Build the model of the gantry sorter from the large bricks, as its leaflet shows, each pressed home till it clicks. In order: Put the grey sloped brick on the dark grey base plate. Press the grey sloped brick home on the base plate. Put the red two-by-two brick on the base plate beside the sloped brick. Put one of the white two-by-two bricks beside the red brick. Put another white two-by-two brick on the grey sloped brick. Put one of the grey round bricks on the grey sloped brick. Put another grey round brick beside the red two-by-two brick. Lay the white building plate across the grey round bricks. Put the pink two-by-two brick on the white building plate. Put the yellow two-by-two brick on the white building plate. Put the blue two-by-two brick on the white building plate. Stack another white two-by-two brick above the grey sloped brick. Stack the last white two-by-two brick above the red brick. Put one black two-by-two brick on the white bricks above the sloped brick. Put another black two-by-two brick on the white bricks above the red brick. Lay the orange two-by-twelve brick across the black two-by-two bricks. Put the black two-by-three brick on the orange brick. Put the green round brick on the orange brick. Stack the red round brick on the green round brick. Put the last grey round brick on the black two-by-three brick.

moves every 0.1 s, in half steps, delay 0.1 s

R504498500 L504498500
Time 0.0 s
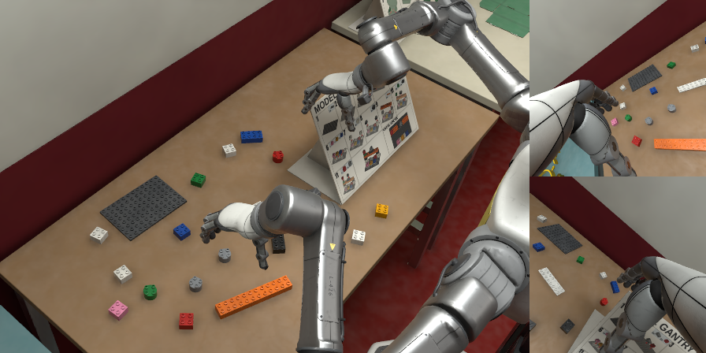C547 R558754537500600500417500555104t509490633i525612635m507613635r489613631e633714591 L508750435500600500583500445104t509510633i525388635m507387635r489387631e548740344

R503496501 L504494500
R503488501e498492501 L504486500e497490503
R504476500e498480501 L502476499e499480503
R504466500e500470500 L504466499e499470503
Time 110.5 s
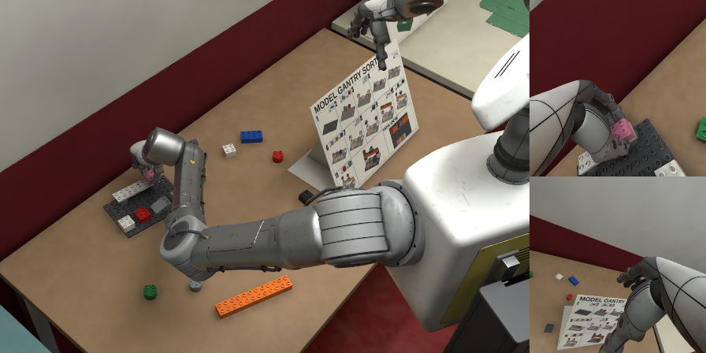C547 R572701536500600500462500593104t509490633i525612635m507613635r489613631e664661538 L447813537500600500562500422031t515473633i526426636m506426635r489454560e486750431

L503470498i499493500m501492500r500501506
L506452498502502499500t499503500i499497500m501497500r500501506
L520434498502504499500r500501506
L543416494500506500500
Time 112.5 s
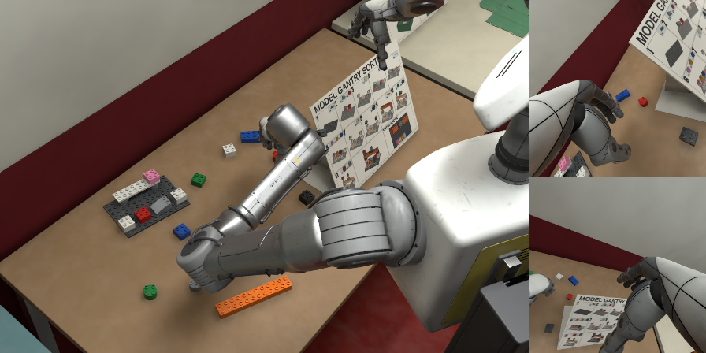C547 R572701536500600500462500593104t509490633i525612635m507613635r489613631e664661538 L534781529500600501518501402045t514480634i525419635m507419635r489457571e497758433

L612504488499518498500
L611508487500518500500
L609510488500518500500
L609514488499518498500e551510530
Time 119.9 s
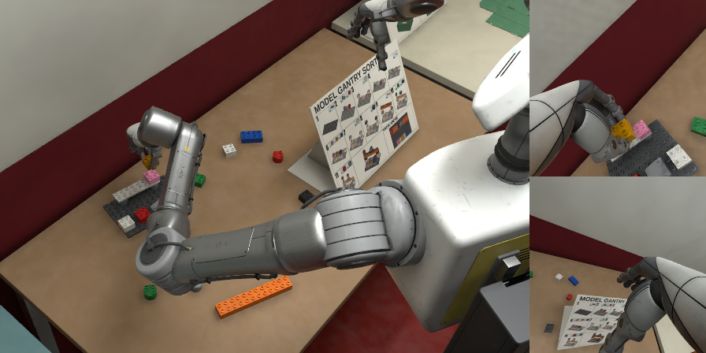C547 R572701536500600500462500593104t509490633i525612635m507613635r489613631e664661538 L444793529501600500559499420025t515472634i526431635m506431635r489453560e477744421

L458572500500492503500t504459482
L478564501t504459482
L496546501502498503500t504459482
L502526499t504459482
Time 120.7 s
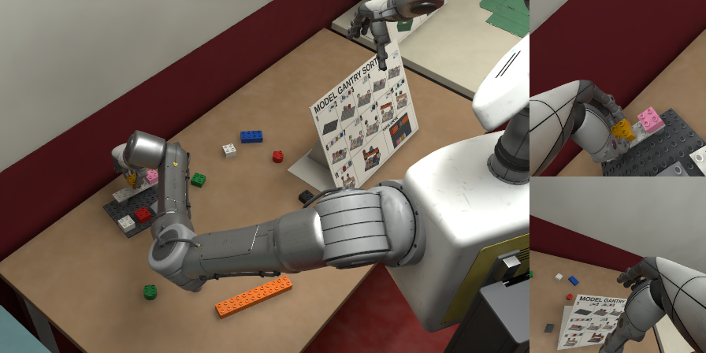C547 R572701536500600500462500593104t509490633i525612635m507613635r489613631e664661538 L437809529500600500563500422025t515472634i526431635m506431635r489453560e481748425

Lt504459482
Lt504459482
L504496499t504459482
L507496500t503459482
Lt503459482i496522491
Lt503459482
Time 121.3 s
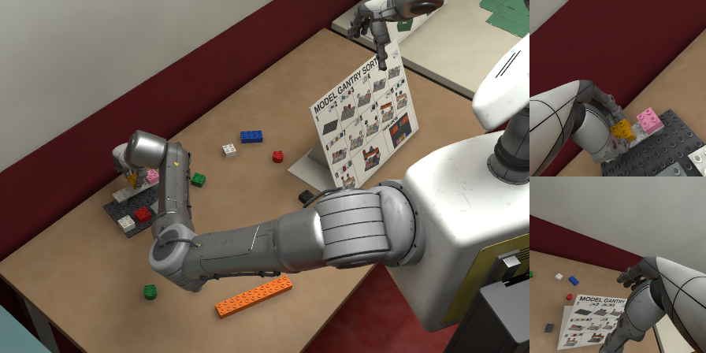C547 R572701536500600500462500593104t509490633i525612635m507613635r489613631e664661538 L438809529500600500563500422025t515472634i526431635m506431635r489453560e481748425

Lt503459482
Lt503459482
L502502499t503459482
L503510500t503459482
L503516500t503459482
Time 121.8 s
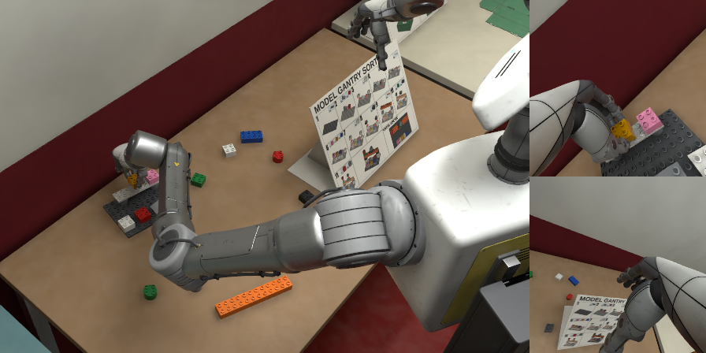C547 R572701536500600500462500593104t509490633i525612635m507613635r489613631e664661538 L437809529500600500563500422025t515472634i525431635m506431635r489453560e482748426

L502514499t503459482
L502508499t503459482
L500502500t503459482
Lt503459482
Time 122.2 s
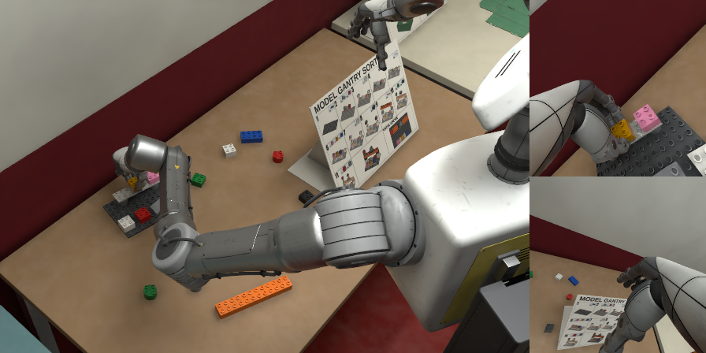C547 R572701536500600500462500593104t509490633i525612635m507613635r489613631e664661538 L437812530500600500563500422025t515472634i525431635m506431635r489453560e483749427

L504498495t503459482e496494505
L505498494t503459482
L508498497t502459482
L506500501t502459482
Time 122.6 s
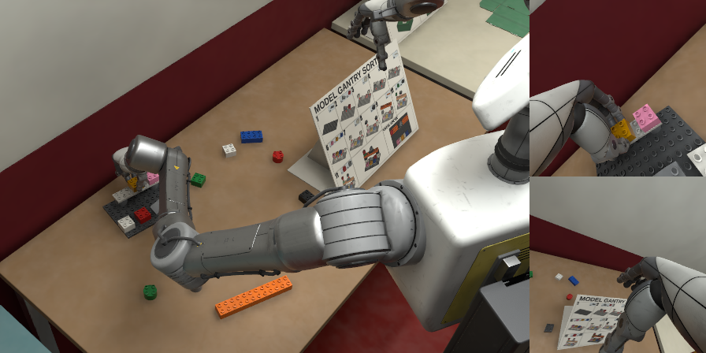C547 R572701536500600500462500593104t509490633i525612635m507613635r489613631e664661539 L437812529500600500563501422025t515472634i525431635m506431635r489453560e482748426

L503500505t502459482
Lt502459482i498522492
L502502499t502459482
L502504496t502459482
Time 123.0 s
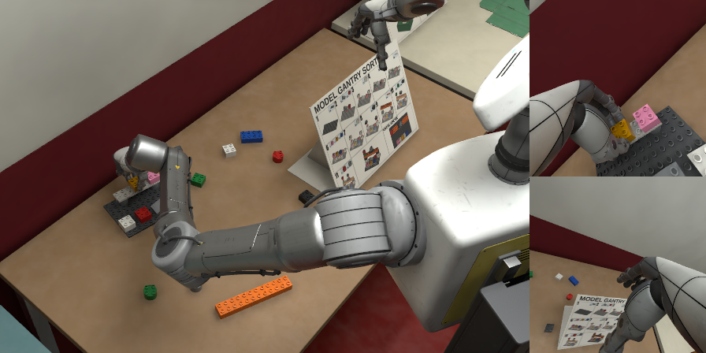C547 R572701536500600500462500593104t509490633i525612635m507613635r489613631e664661539 L438812530500600500563500422025t515472634i526431635m506431635r489453560e482748427

L501508494t502459482
L502512496t502459482
L502516496t502459482
L502520496t502459482
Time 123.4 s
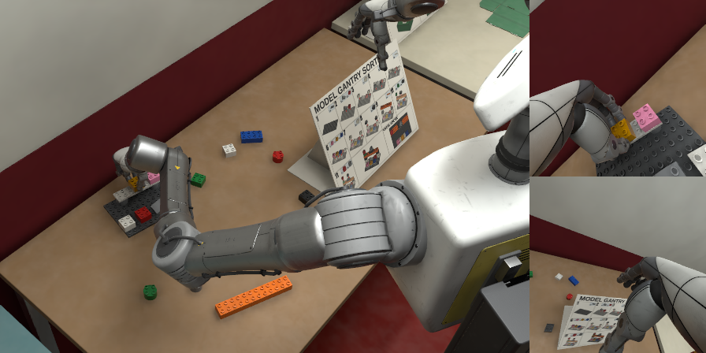C547 R572701536500600500462500593104t509490633i525612635m507613635r489613631e664661539 L437813530500600501563501422025t515472634i526431635m506431635r489453560e483748427

Lt502459482
Lt502459482
Lt502459482
Lt502459482
L502510496t500476493i497513496m500511496
L504502495t500498500i500501500m500501500
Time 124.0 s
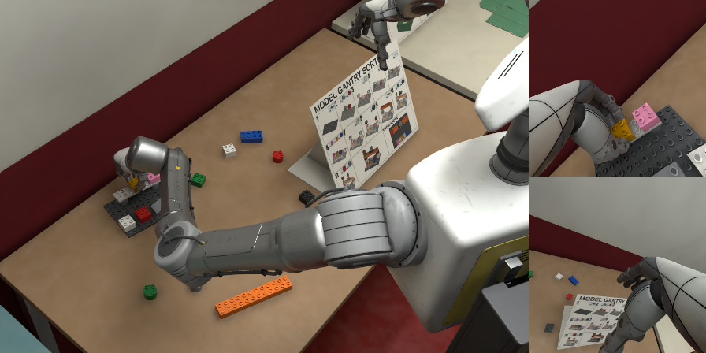C547 R572701536500600500462500593104t509490633i525612635m507613635r489613631e664661539 L437813530500600501563501422025t515472634i526431635m506431635r489453560e483748427

L503498493t500501500i501500500m500499500
L501496494i501500500
L502496496t500500499i500499500
Lm500499500
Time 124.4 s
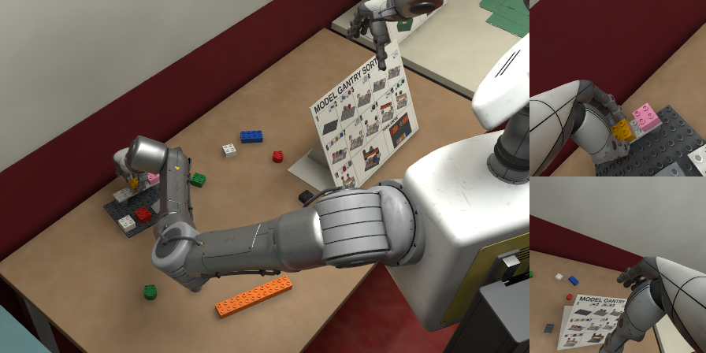C547 R571701536500600500462500593104t509490633i525612635m507613635r489613631e664661538 L437813530500600500563500422030t514475634i527429636m506429635r489453560e482749426

L503490498t500503500i500496500m500496500
L503484498t499506500i499491499m500491499r500502505
L505474497i499491500m500491500r500503507
L511462492r500503507
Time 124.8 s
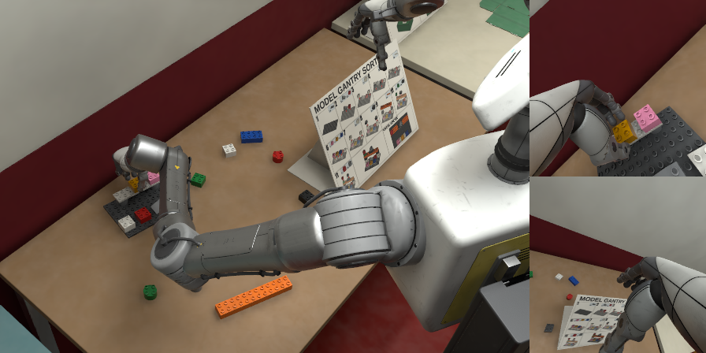C547 R572701536500600500462500593104t509490633i525612635m507613635r489613631e664661538 L438811529500600501563501422043t514480633i526420635m506421635r489455565e482748425

L524456478500498500500t500500501i500498500r500501506
L546460457
L561468441499496498500
L568482434499496498500r500500501
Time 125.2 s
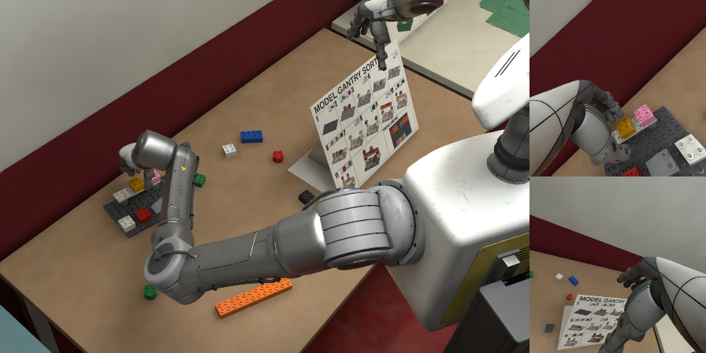C547 R571701536500600500462500593104t509490633i525612635m507613635r489613631e664661538 L444803523500600501564501423045t514480634i526419635m506418635r489456570e480749418

L571492434497496500500e507520438
L571500434497496500500e510520441
L571508434499496498500e518524443
L569516435499496498500e525526445
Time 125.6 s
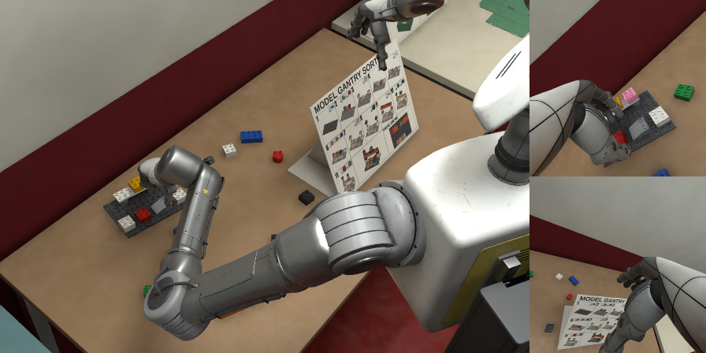C547 R572701536500600500462500593104t509490633i525612635m507613635r489613631e664661538 L461802507500600501567501425045t514480634i526419635m506418635r489456571e483755399

L561526444499496498500e526524454
L546538457
L530540473
L515532490
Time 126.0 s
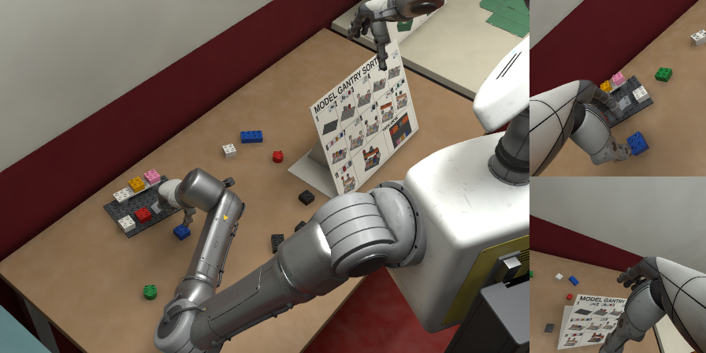C547 R572701536500600500462500593104t509490633i525612635m507613635r489613631e664661538 L470808498500600501568500427045t514480634i526419635m506418635r489456571e487759391

L505520497
hold
hold
hold
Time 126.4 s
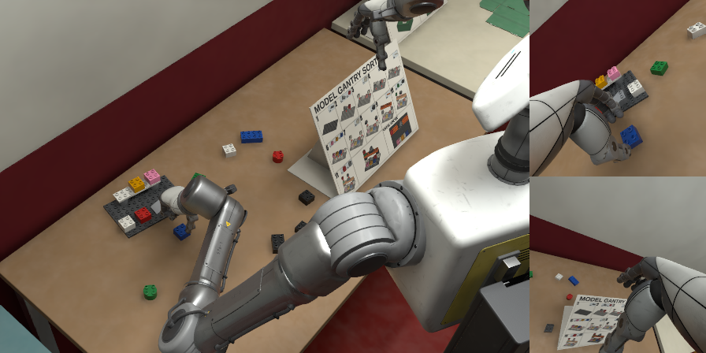C547 R572701536500600500462500593104t509490633i525612635m507613635r489613631e664661539 L471812498500600500568500427045t514480634i526419635m506418635r489456571e489761390

hold
L503520498500498500500t500498500i500501500m500501500
L503540498498496501500t501494500i500504500m500505500
L502542499i500505500
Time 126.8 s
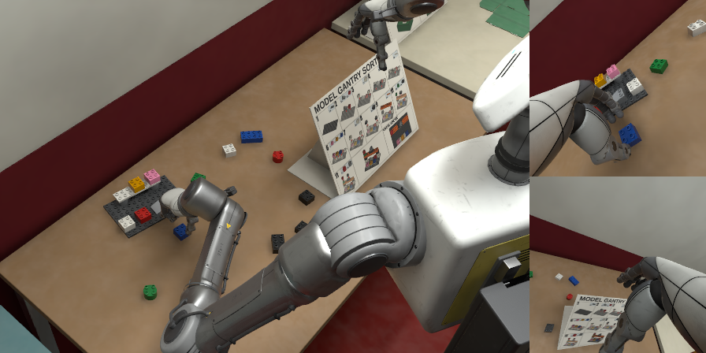C547 R572701536500600500462500593104t509490633i525612635m507613635r489613631e664661538 L471815497500600500569499427043t514479634i526419635m506419635r489456571e490761390

L500530500501498502500t501495500i500504500m500505500
L503516498t501496500i500504500m500505500
Lt501496500i500504500m500505500
Lt501495500i500504500m500505500
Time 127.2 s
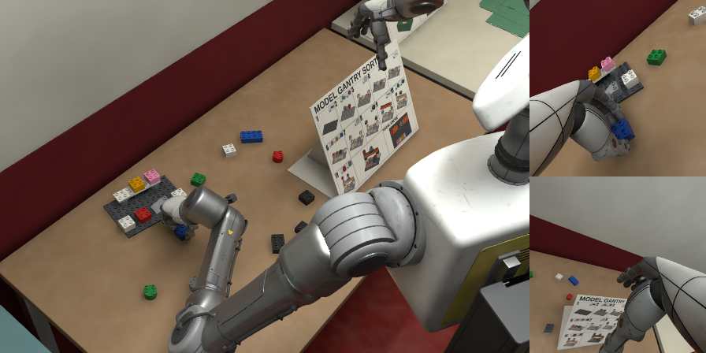C547 R572701536500600500462500593104t509490633i525612635m507613635r489613631e664661538 L471821498500600500570500428030t515472634i526426635m506426635r489456571e493764391

Lt500500499i500505500m500499500
Lt501491498i499503500m500504499
Lt503474492i498510497m500512495r500500498
Lt505460484i498517494m499519492r500500497
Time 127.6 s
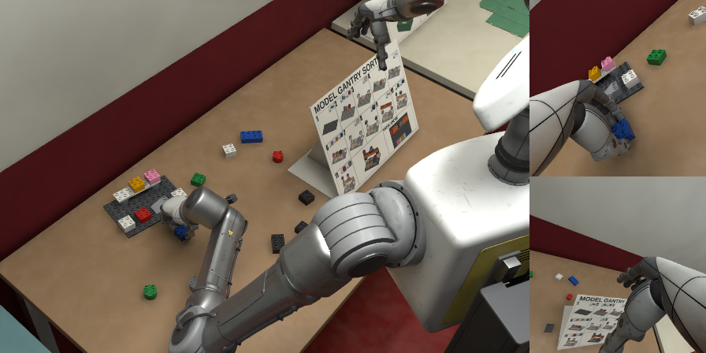C547 R572701536500600500462500593104t509490633i525612635m507613635r489613631e664661538 L471821498500600500570500428027t515470634i525427636m507428635r489456570e493764391

Lt505458481i498521492m499520491r500500497
Lt505459481i497522492m499521490r500500497
Lt505459481r500500497
Lt505459482m500521491r500500497
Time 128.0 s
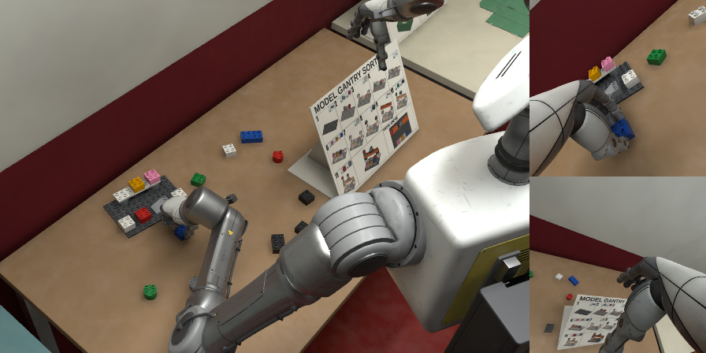C547 R572701536500600500462500593104t509490633i525612635m507613635r489613631e664661538 L471821497500600500570500428025t515469634i525427635m506428635r489456566e493764391

Lt505459481r500499497
L500498500t505459481r500499497
Lt505459481r500499497
Lt504459481
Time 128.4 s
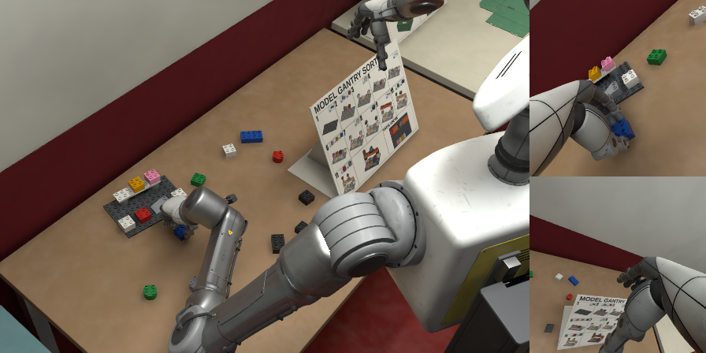C547 R572701536500600500462500593104t509490633i525612635m507613635r489613631e664661538 L471821498500600500570500428025t515469634i525428635m508428635r489455563e493764391

Lt504459481m498521491r500499498
Lt504459481
Lt504459481r500499499
L500484497t504459481
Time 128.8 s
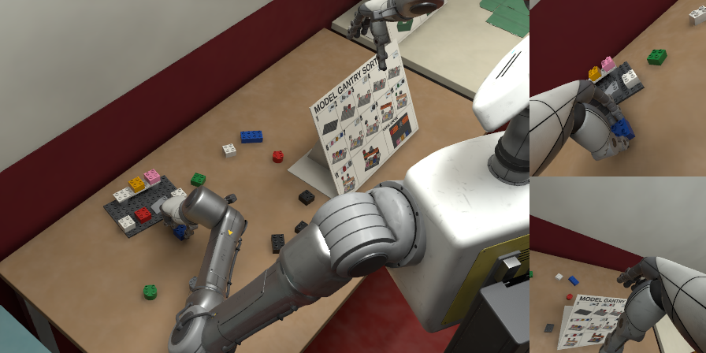C547 R572701536500600500462500593104t509490633i525612635m507613635r489613631e664661538 L471821498500600500570500428025t515469634i525428635m507428635r489454560e493764391

L499460498t504459481
L487434507500502500500t504459481e468476511
L471416518t504459481e455464523
L449420532500504500500t504459481
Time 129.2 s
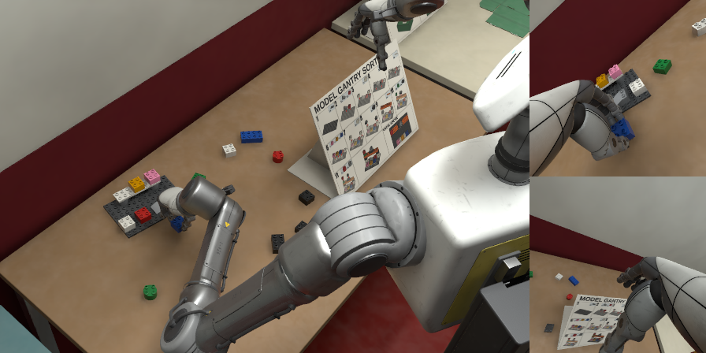C547 R572701536500600500462500593104t509490633i525612635m507613635r489613631e664661538 L467809499500600500569500428025t515469634i525428635m507428635r489454560e487759392

L429440541t504459481
L415462549500504500500t504459481
L408478554500506500500t504459481
L408490554500506500500t504459481
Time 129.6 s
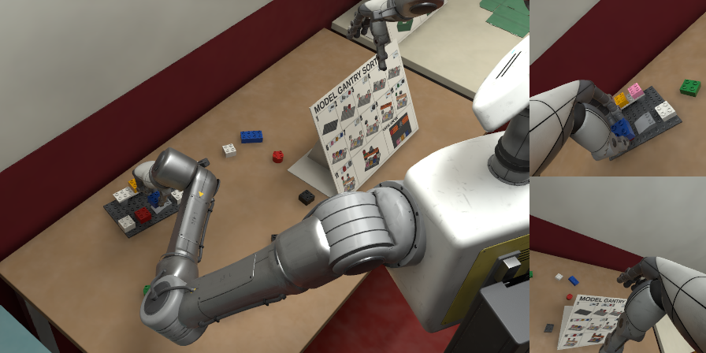C547 R571701536500600500462500593104t509490633i525612635m507613635r489613631e664661538 L449800510500600499566499425025t515469634i525428635m507428635r489454560e479751403

L407502552501506502500t504459481
L419516545501506502500t504459481
L440530536t504459481
L464534521502502503500t503459481
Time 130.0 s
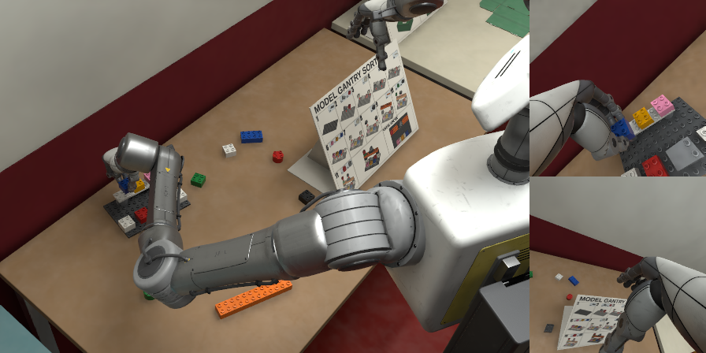C547 R571701536500600500462500593104t509490633i525612635m507613635r489613631e664661538 L432804520501600499563498423025t515469634i525428635m507428635r489454560e476745417

L484528509t503459481
L498518501t503459481
L503506498t503459481
Lt503459481
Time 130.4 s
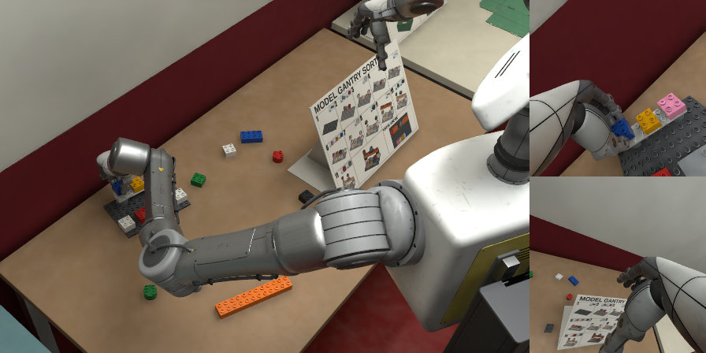C547 R572701536500600500462500593104t509490633i525612635m507613635r489613631e664661538 L429808521500600500563500422025t515469634i525428635m507428635r489454560e478746420

Lt503459481
Lt503459481
Lt503459481
L503500498t503459481
L503508498502502499500t503459481
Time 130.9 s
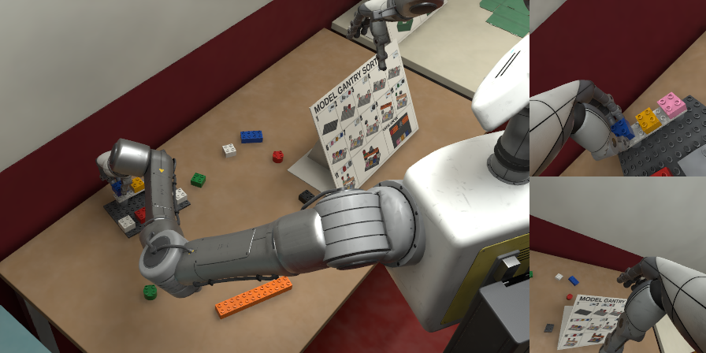C547 R572701536500600500462500593104t509490633i525612635m507613635r489613631e664661538 L429809521500600500563500422025t515469634i525428635m507428635r489454560e478746420

L503516498502504499500t503459481
L503514498t503459481
L503510498t503460481
L505504497t502460481
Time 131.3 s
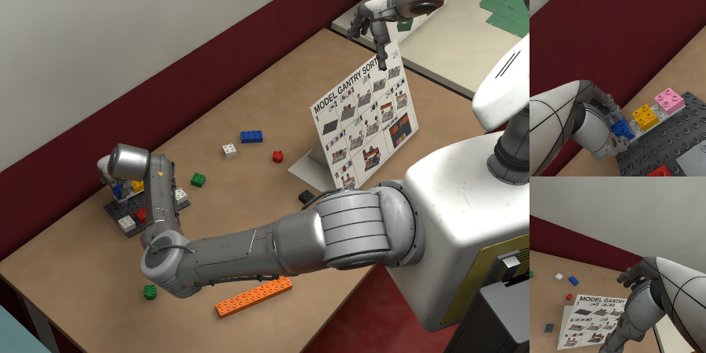C547 R571701536500600500462500593104t509490633i525612635m507613635r489613631e664661538 L429812521500600500561500421025t515469634i525428635m507428635r489454560e479747420

L507500495t502460481
L506500498t502460482i498521493
L504500502t502460482
L501500504t502460482
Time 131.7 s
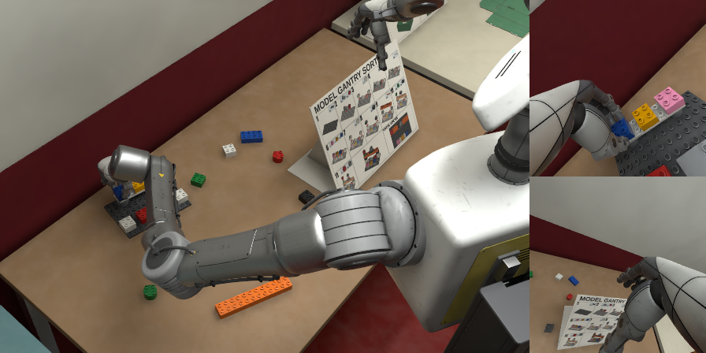C547 R572701536500600500462500593104t509490633i525612635m507613635r489613631e664661538 L429812521500600500562500421025t515469634i525428635m507428635r489454560e479747420

L497500502t502460482
L498500497t502460482
L500500493t502460482
L502502496t502460482
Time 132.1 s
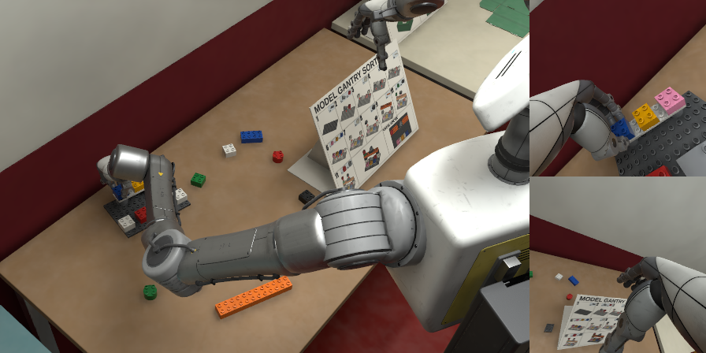C547 R572701536500600500462500593104t509490633i525612635m507613635r489613631e664661538 L429812522500600500561500421025t515469634i525428635m507428635r489454560e479747421

L505504497t502460482
L506508498t502460482
L505512497t502460482
L505516497t502460482
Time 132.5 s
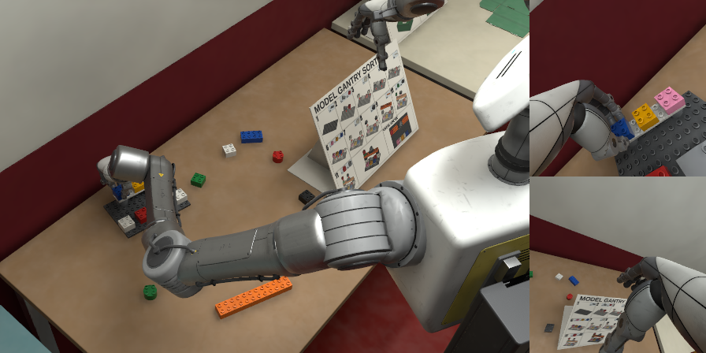C547 R572701536500600500462500593104t509490633i525612635m507613635r489613631e664661538 L429813521500600501561501421025t515469634i525428635m507428635r489454560e479747421

L503520498t502460482
L503516498t502460482
Lt502460482
Lt501460482i498521493
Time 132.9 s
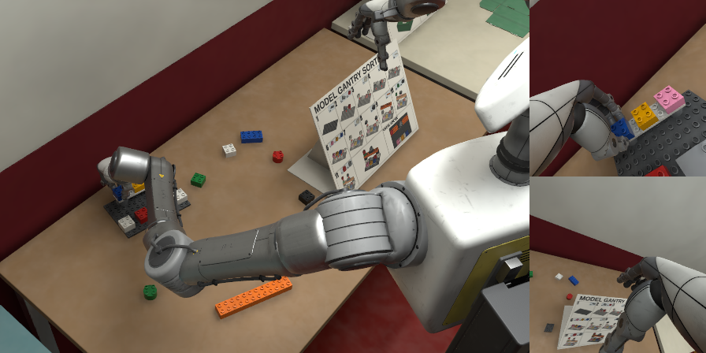C547 R572701536500600500462500593104t509490633i525612635m507613635r489613631e664661539 L429813521500600501562501421025t515469634i526428635m507428635r489454560e480748421

Lt501460482
Lt500469488i498516495m499516494
L505506497t500489497i499505498m500506498
L505500497t500501500i499500500m501500500
L503498498i500499500m500499500
L503496498
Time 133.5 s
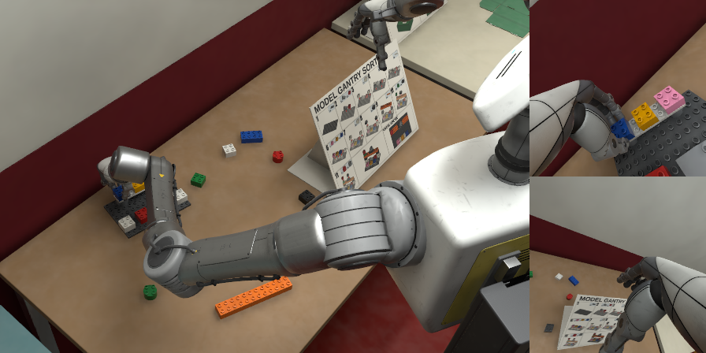C547 R571701536500600500462500593104t509490633i525612635m507613635r489613631e664661538 L429813521500600500562500421029t515472634i525427635m507427635r489454560e479748421

Lt500499500i500499500m500499500
L503492498t500502500i500497500m500497500
L503486498t499507500i500493500m500493500r500501503e493490505
L504480499t499509500i500492500m500492500r500502506
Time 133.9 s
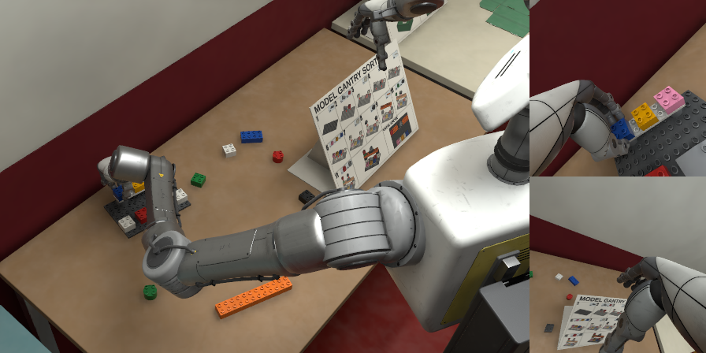C547 R572701536500600500462500593104t509490633i525612635m507613635r489613631e664661538 L429812521500600500562500421036t514474634i526422635m507423635r489454561e478747420

L512468506t499506500i500495500m500495500r500503507
L525458514500502500500t500502500i500499500m500499500r500501506
L549460534500506500500i500501500m500501500r500500505
L571468550500508500500
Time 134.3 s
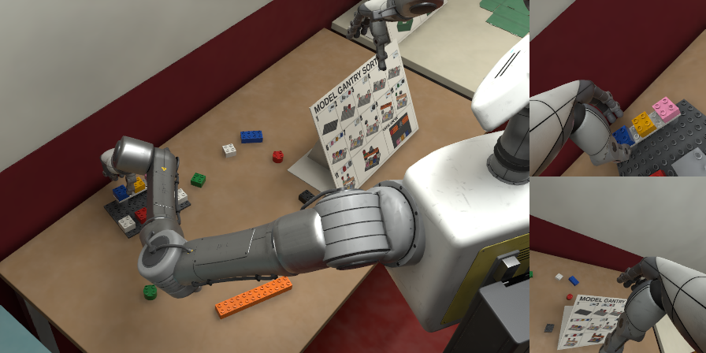C547 R571701536500600500462500593104t509490633i525612635m507613635r489613631e664661538 L434805525500600500560500420046t514480634i526418635m507418635r489456569e478746420

L582476559500508500500i500501500r500500502
L585484560500508500500
L585490560500510500500
L584494558500510500500
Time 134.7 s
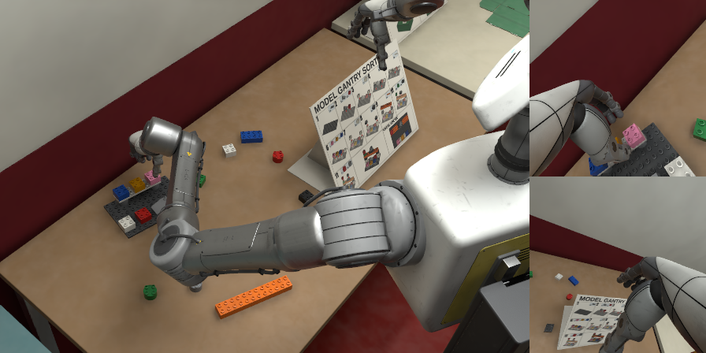C547 R572701536500600500462500593104t509490633i525612635m507613635r489613631e664661538 L452802538500600500555500416045t514480634i526419635m507419635r489456571e483748430

L584496558500510500500e531500557
L584496558500510500500
L584496558500508500500
L584500558500508500500
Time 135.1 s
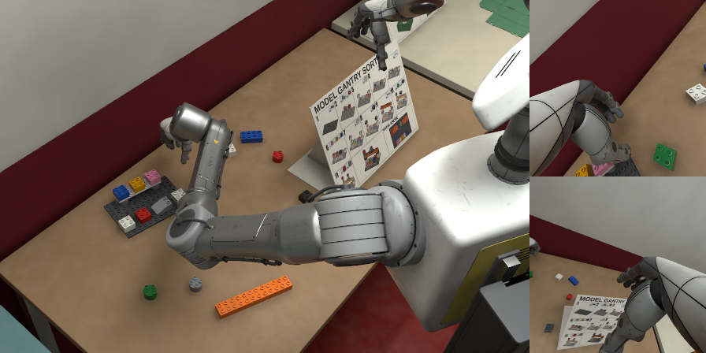C547 R572701536500600500462500593104t509490633i525612635m507613635r489613631e664661538 L470802552500600500549500413045t514480634i526419635m507419635r489456571e490748441

L584504558500508500500
L582506559500510500500
L582512557501510502500
L577516553501508502500
